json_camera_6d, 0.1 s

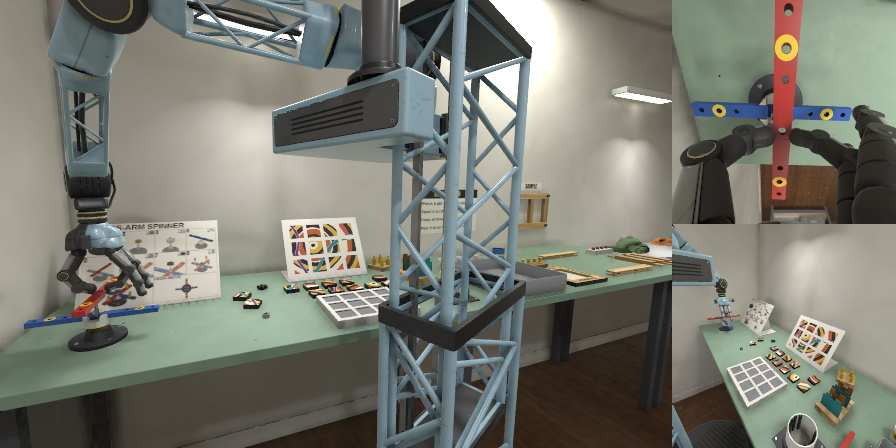R -601 171 780, 2 99 13, 93 -7 36, 16, tips 0 -23 159, 30 98 175, 0 16 160, -30 94 176. Base. Camera 392, 0 -99 -12
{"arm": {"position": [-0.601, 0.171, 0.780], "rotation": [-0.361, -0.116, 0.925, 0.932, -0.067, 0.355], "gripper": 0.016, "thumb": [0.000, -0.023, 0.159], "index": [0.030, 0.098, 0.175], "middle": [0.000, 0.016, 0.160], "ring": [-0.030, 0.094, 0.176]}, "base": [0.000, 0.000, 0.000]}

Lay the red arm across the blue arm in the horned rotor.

{"arm": {"position": [-0.614, 0.176, 0.779], "rotation": [-0.362, -0.114, 0.925, 0.932, -0.057, 0.358], "gripper": 0.001, "thumb": [0.000, -0.010, 0.152], "index": [0.030, 0.097, 0.176], "middle": [0.000, -0.001, 0.150], "ring": [-0.030, 0.094, 0.176]}, "base": [0.000, 0.000, 0.000]}
